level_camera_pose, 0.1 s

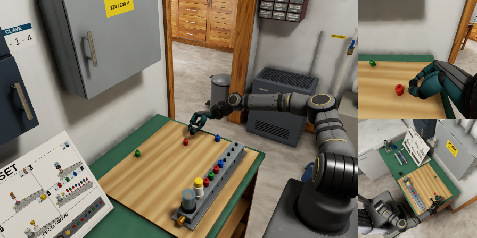R 44 697 934, -54 71 -46, -63 3 78, 8, tips 13 24 104, 13 53 105, 6 37 56. Base. Camera 1579, -1 57 82, 100 2 0
R511674484446571454437503578008t500500500i500500500m500500500 B500500500

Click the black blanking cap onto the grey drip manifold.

R518671472447571453437504578000t501510497i501489496m500500499
